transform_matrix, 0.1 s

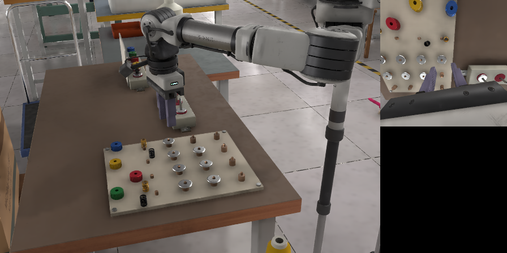R 699 20 75, -1 -1 -100, 20 -98 0, 36. Base. Camera 862 936 527, -21 -86 -46, -97 25 -4
matrix: 0.979 0.203 -0.007 0.699 0.203 -0.979 -0.006 0.020 -0.008 0.004 -1.000 0.075; gripper: 0.036
base: 0.000 0.000 0.000

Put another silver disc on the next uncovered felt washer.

matrix: 0.960 0.278 -0.005 0.701 0.278 -0.961 -0.002 0.025 -0.006 0.000 -1.000 0.049
